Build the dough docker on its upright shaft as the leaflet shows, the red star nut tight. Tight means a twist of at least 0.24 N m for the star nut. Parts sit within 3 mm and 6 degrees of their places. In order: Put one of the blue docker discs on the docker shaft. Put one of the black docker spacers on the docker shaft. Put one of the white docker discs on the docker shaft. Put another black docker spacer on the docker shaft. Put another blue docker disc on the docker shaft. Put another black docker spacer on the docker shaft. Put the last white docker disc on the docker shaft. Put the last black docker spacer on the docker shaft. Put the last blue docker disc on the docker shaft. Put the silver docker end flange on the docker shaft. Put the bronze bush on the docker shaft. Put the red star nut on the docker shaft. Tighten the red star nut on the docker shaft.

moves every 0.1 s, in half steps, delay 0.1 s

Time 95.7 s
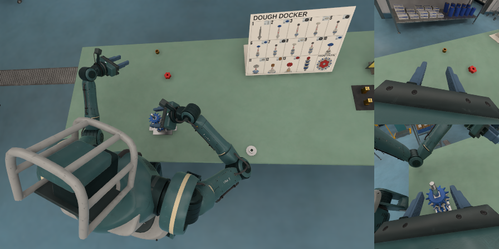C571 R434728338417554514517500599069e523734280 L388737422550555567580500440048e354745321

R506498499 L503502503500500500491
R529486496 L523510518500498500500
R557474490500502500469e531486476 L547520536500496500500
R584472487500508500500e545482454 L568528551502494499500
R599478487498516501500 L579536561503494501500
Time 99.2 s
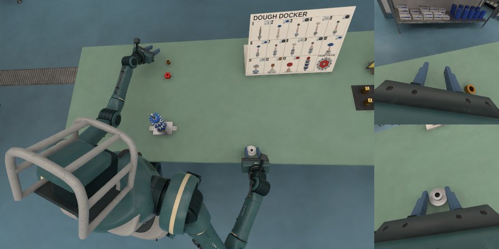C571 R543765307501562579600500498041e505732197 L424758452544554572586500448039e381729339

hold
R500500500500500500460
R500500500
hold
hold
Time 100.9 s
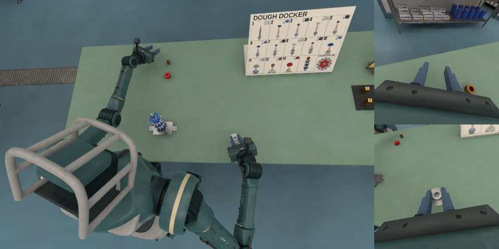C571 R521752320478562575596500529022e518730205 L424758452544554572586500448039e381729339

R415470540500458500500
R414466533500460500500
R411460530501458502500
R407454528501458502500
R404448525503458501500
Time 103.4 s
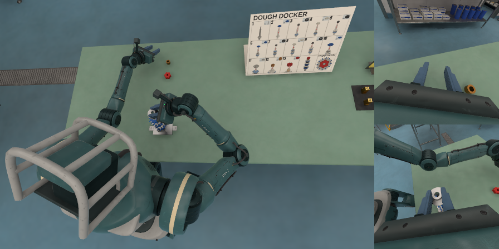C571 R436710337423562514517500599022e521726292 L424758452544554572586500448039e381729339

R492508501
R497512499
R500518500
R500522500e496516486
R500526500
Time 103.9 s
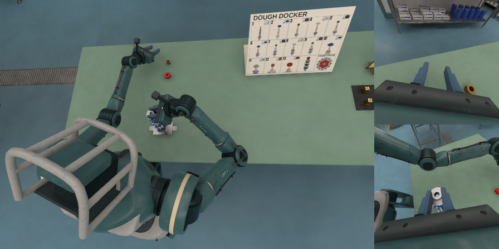C571 R434714338423562514517500599022e520728292 L424758452544554572586500448039e381729339

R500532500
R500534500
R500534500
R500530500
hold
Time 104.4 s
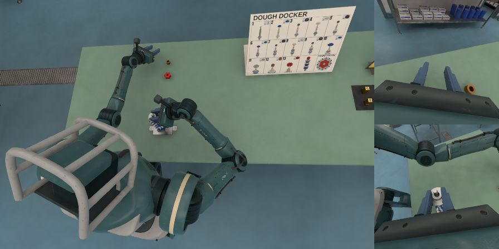C571 R434722338423562514517500599022e520732287 L424758452544554572586500448039e381729339

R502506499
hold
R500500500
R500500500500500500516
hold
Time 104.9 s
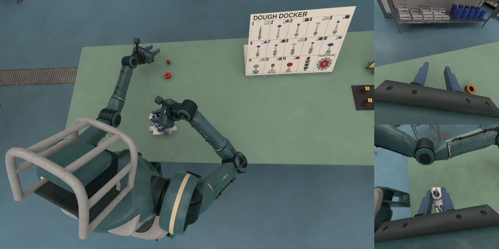C571 R434724338423562514517500599022e520733285 L424758452544554572586500448039e381729339

hold
hold
R504498500 L502500499500502500500
R527486497 L514500487500508500500
R551474497500502500500 L527500473501516502500
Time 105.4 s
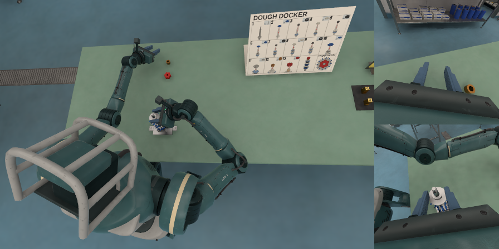C571 R435723338422562514517500599038e520733285 L424758451545554571585500447039e381729339

R549474522501512502500 L542502456498526501500e490518487
R526482554501522502500 L550500445498532501500
R498494580502532504500 L553502442498534501500
R480500589502536504500 L553502442498534501500
R485496590502540505500e464506531 L544500452498530501500
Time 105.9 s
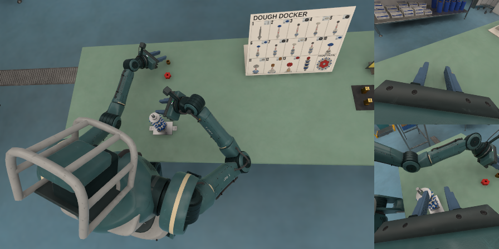C571 R442719349425560528534499594038e523730286 L436758439560555558569500428039e380734336

R496482591502542505500e466500532 L530500465498522501500
R511466594502542505500 L516500482
R524454599503540503500 L506500493500504500500
R534444598503538503500
R539438594503534503500
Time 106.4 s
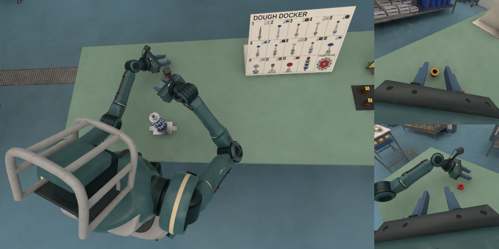C571 R444711374437557554565499576038e515727296 L441757433567555550559501419039e380735334

R536444578502526504500
R529456557502520504500
R518474531
hold
hold
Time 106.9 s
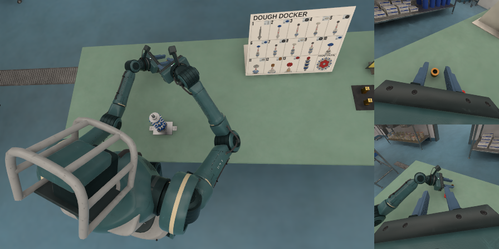C571 R451700389447555564577500564038e513719305 L441757433567555550559500419039e380735334

hold
hold
L501514502
L502528504
L503534503
L503526503
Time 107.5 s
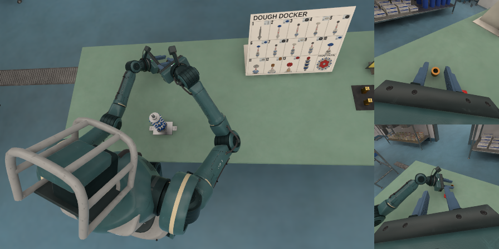C571 R451700389447554565577500564038e513719305 L441760433567555549559500419039e381735334

L503516501
hold
hold
L500500500500500500461
hold
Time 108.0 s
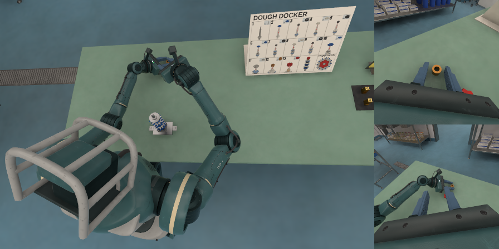C571 R451700389447554565577500564038e513719305 L442764433567555550559500419039e381734335

hold
hold
hold
hold
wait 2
L499472492500502500500
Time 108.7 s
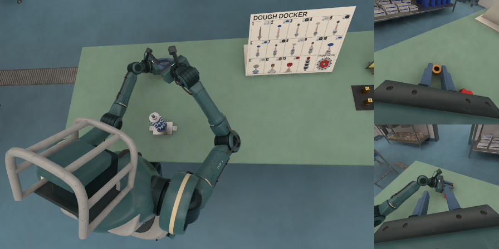C571 R451700389447554565577500564038e513719305 L442764433567555550559500419021e381734335

L495444478499506498500
L486436447499516498500
L476452416498526501500e451536469
L468460396498532501500
R499504503500502500515 L468462392497534499500
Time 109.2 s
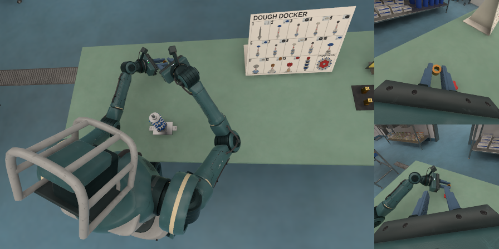C571 R451701389446554565577500564038e513719305 L439753424572555543551500414021e376739330

R496528511 L466462393499536498500
R491558524500504500500 L467462394499536498500
R487586534500506500500e475538487 L468460392497534499500
R483600540500506500500e468542486 L468458392497532499500
R481608541500506500500 L470456393497534499500
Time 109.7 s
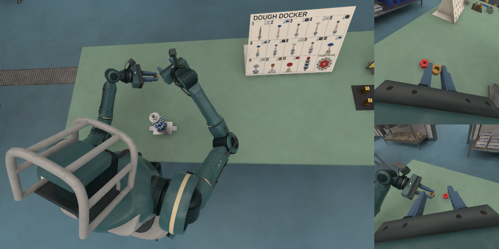C571 R449711393448555566579500561053e510723303 L429743396581555520524500403021e363746321

R484606542500506500500 L475452393497534499500
R482608543500506500500 L479446393497536499500
R482608543500508500500 L484442394500536500500e463492501
R482608543500508500500 L490438397499536498500e441478515
R482604543502506499500 L496434397497538499500e440468527
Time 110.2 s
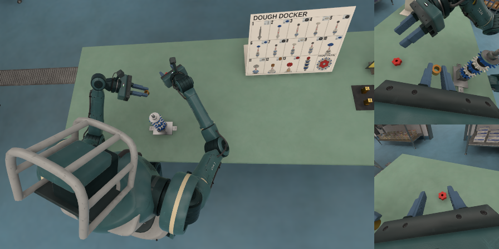C571 R445739404452555568582501557053e501731301 L423730368583555496495500400021e354747317

R482590538 L503430403497538499500e451460539
R483570531500502500500 L510426408497536499500e466454548
R491538519 L513434425497532499500e480456548
R497512508 L514446442497526499500e501468543
L510468467
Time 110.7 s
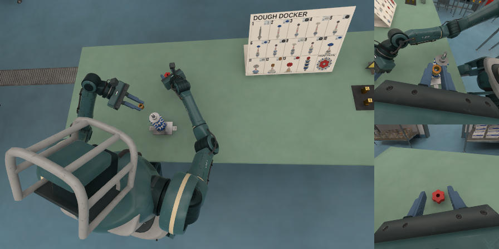C571 R440760412454555569583500555053e492732303 L424713344578556471464500407021e343737327

L504486489499506498500
hold
L501500502
hold
hold
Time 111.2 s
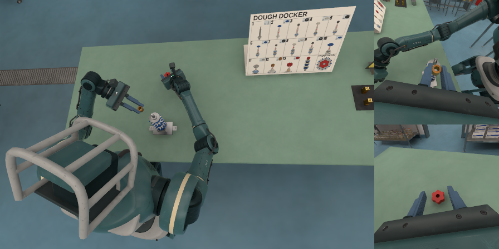C571 R440760412454555570583500555053e492732303 L425709340576555465458500409021e344736330

hold
L502500499
hold
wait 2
L515500494
L532500488
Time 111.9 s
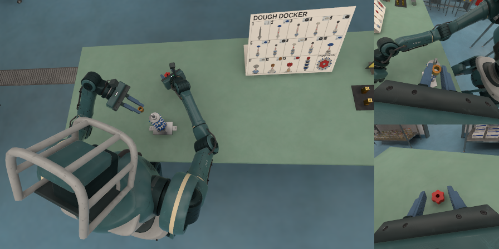C571 R440760412454555570583500555053e492732303 L426709340576555465458500409021e344736330

L541500484
L538500483
L531504486
L522508490
L513508494
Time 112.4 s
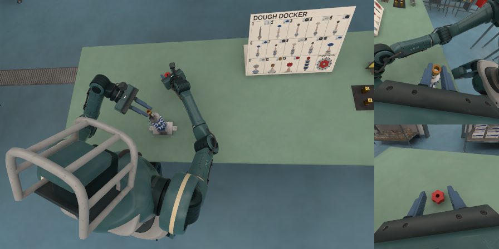C571 R440760412454555570583500555053e492732303 L435709337576555465458500409021e350736331

L505510498
L502514499
R500502500 L500520500
R497514503 L500526500
R495528504 L500528500
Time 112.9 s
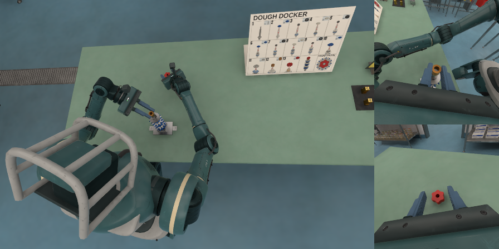C571 R440760412454555570583500555053e492732303 L436713336576555465458500409021e350738330

R495532504 L500530500
R497526503 L499528498
R497516503 L499518498
hold
R500500500
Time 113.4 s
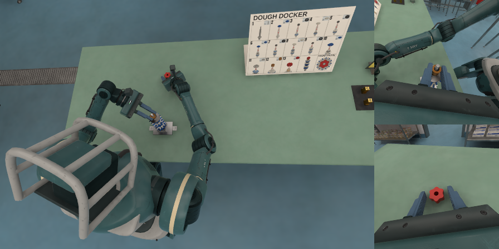C571 R440766413454555570583500555053e489732304 L436719336576554465458500409021e348740325

R500500500500502500460
R500500500500502500460
R500500500500500500460
R500500500500500500460
hold
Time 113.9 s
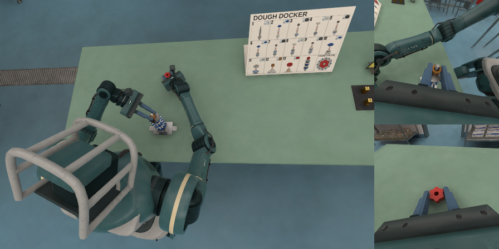C571 R439766413454555570584500555034e489733304 L436719336576555465458500409021e348740325

hold
hold
hold
L500502500500500500516
hold
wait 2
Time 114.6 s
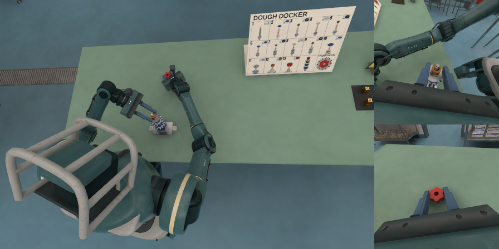C571 R439766413454555570584500555034e489733304 L436719336576555465458500409035e347741325

hold
hold
R501484497500498500500 L488492507
R500454491 L462478519e485490506
R503430472500492500500 L445468535500496500500e475482509
R504422444500480500500 L443466549500488500500e470478511
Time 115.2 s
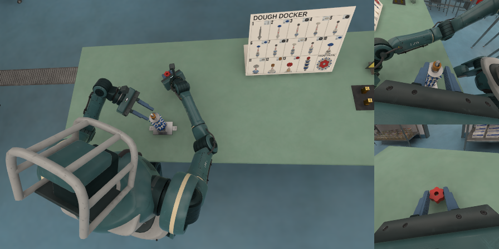C571 R440760412454555570583500556034e491733303 L431716338576555465458500409037e346740326

R507424421500472500500 L455470557500478500500e471480508
R506424410500470500500 L470476561500468500500e476486504
R506424408500470500500 L482482563500462500500e483488501
R506426408500470500500 L485486566501460502500e485492500
R506428408500470500500 L485486566501460502500
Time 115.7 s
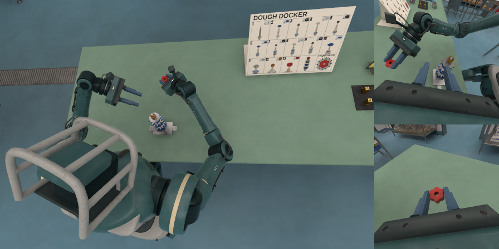C571 R441740391439555557568500573034e506733297 L422710354583554485482500402037e339736327

R508428409500472500500 L485486566500462500500
R508428409500474500500 L483486566500462500500
R508430405498474501500e539486480 L483486566502460499500
R509434400498474501500e537488479 L483486566503460501500
R510440397500472500500e536486478 L483486566503460501500
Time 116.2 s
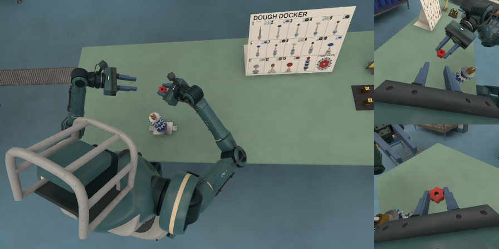C571 R443722367428555542550500587034e519729291 L418706371583554515518500402037e336733328

R511448395500468500500 L481486567500460500500
R511456390500464500500 L481484565500460500500e531506510
R510470397500464500500 L481484565503460501500e576526515
R509486415498468501500 L482484564503460501500e602530514
R506498443498478501500 L484486557500464500500e593520512
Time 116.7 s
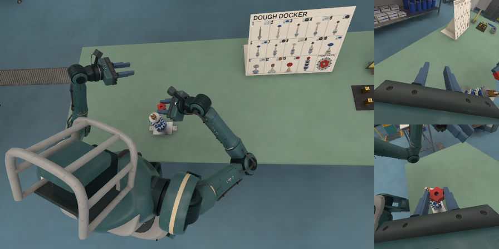C571 R446711341419555521524499597034e528726284 L413702388572554543551500414037e343734331

R501500473498488501500 L485488546500472500500e566506510
R499500494500496500500 L491494528501482502500e537502505
Le517500504
L499500503
L500500500
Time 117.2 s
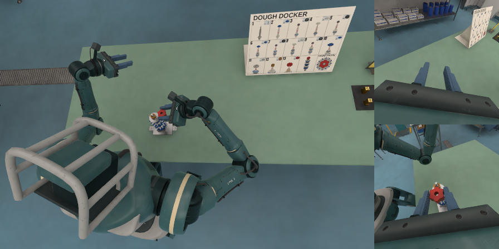C571 R446711336418555514517500599034e530726282 L410701396563555555566500425037e358736334

hold
R490500502
R474500505
R459500507
R453500508
R459502505
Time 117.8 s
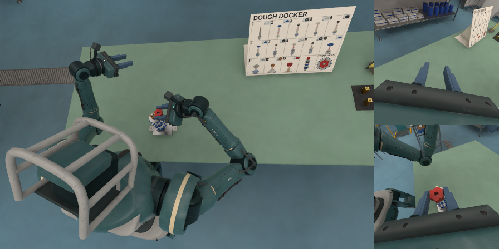C571 R442711337418555514517500599034e527726285 L410700396563555555566500425037e358736334

R469506505
R482508504
R490510502
R494510501
R497512499
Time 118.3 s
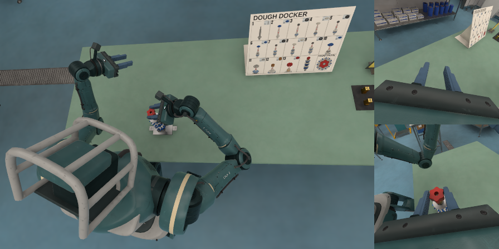C571 R434712338418555514517500599034e523728289 L410700396563555555566500425037e358736334

R500514500
R502516499
R500514500
hold
hold
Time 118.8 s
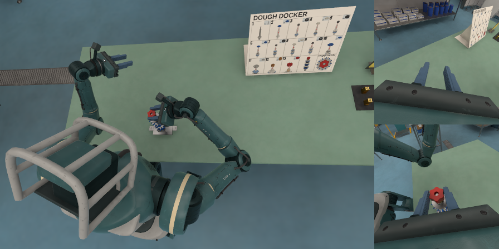C571 R434716338418555514517500599034e523729287 L410700396563555555566500425037e358736334

hold
R501500502500500500516
hold
R500500500
R499500498502500499500
hold
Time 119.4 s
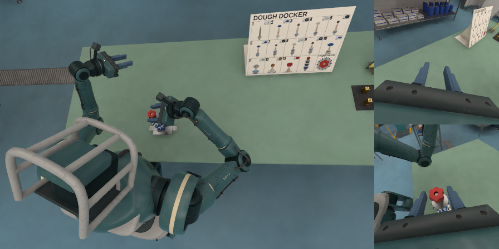C571 R434716338418555514517501599050e523729287 L410700396563555555566500425037e358736334

R500502500502496490500
R500504500503490481500
R499504498504486474500
R499506498504482470500
R502506499505480467500
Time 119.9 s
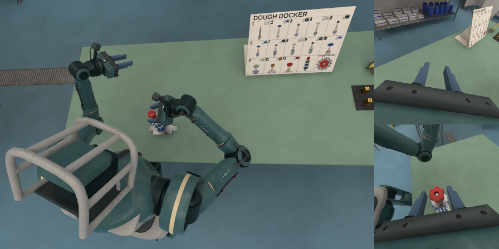C571 R434717337424564510511497599050e522725292 L410700396563555555566500425037e358736334

R501506497504480465500
R502506499504480465500
R502506499504480465500
R502504499504480465500
R502504499506482464500e477446543
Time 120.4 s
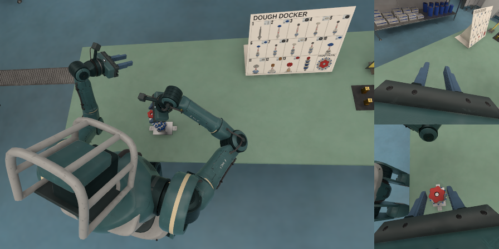C571 R434718337446584501491492599050e518714305 L410700396563555555566500425037e358736334

R502504499506480464500e489426540
R504504498505480463500e488414538
R504502500504480463500e488406533
R503502501504480465500e482406530
R503500501504482470500e479420522
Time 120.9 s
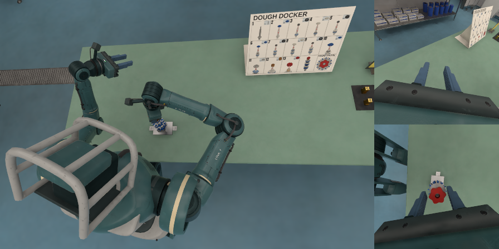C571 R435719337476597498471494595050e514695315 L410700396563555555566500425037e358736334

R503500501504484474500e479434516
R503500501504488479500e481442511
R502502499504490483500
R503500501501494488500
R500500500
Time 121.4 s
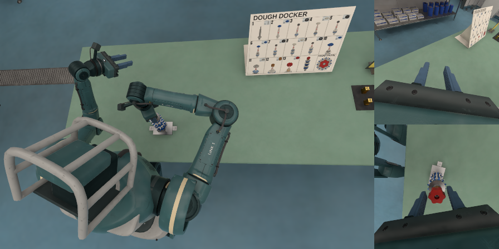C571 R436719337498600500458499591050e508678319 L410700396563555555566500425037e358736333

hold
hold
R500498500
R501498502500500500460
R501498502500500500460
R501498502500500500460
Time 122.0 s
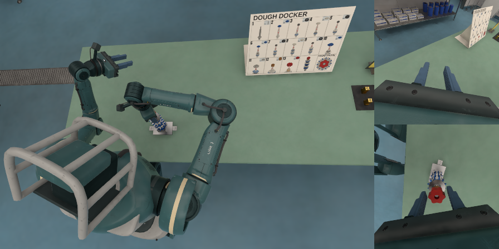C571 R436719338500600500457500590049e507677319 L410700396563555555566500425037e358736333

R500500500500500500460
hold
hold
hold
hold
R500500500500544500500
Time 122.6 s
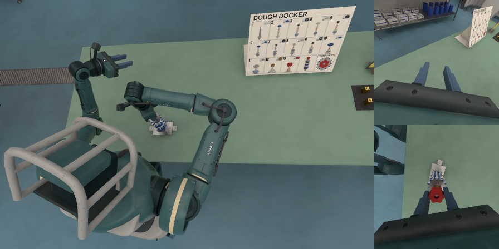C571 R436719338500600500457500590033e507677319 L410700396563555555566500425037e358736333

R500500500500588500500
R500500500500606500500
R500500500500608500500
R500500500500610500500
R500500500498608501500
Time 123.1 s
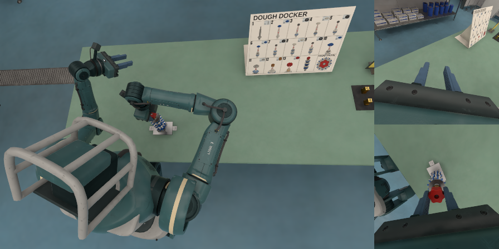C571 R436719338500600500533500594033e508676319 L410700396563555555566500425037e358736333

R500500500498608501500
R500500500497610499500
R500500500497610499500
R500500500498608501500
R499500498498608501500
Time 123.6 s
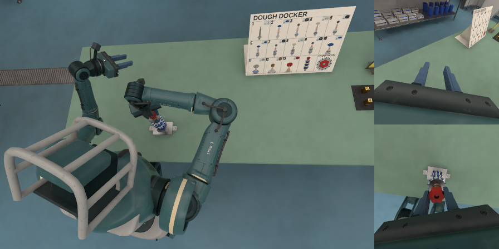C571 R436719338500600501597500525033e508674319 L410700396563555555566500425037e358736333

R499500498497608499500
R499500498497608499500
R499500498498610501500
R499500498498608501500
R500500500498610501500
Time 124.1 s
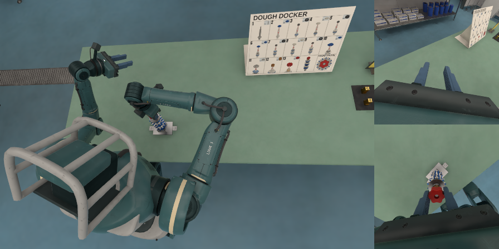C571 R436719338500600501575500434033e508672319 L410700396563555555566500425037e358736333

R500500500498610501500
R500500500498602501511
R499500498498564501500
R500500500498526501500
hold
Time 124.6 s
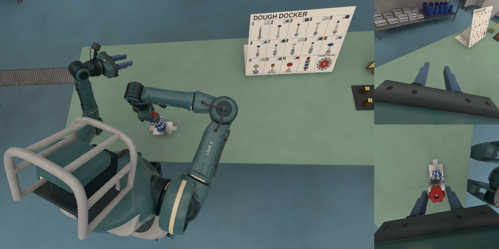C571 R436719338500600500507500400044e508669318 L410700396563555555566500425037e358736333

hold
hold
R500500500500454500500
R500500500501408502500
R500500500501388502500
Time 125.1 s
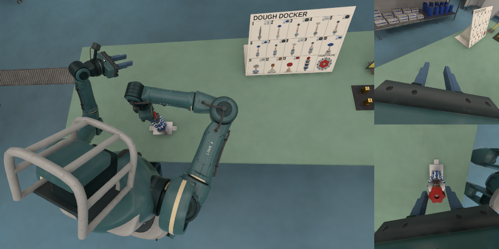C571 R436719338500600500526500404044e508670318 L410700396563555555566500425037e358736333

R500500500501384502500
R500500500502384499500
R500500500502386499500
R499500498500386500500
R500500500501384502500
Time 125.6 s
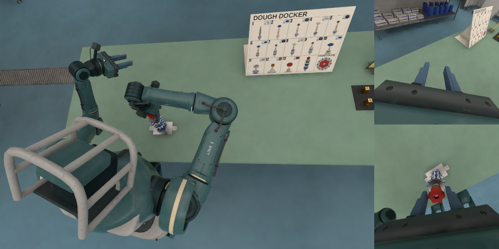C571 R436719338500600500596500473044e508672319 L410700396563555555566500425037e358736333

R500500500501384502500
R500500500501384502500
R500500500500384500500
R500500500502386499500
R500500500501386502500
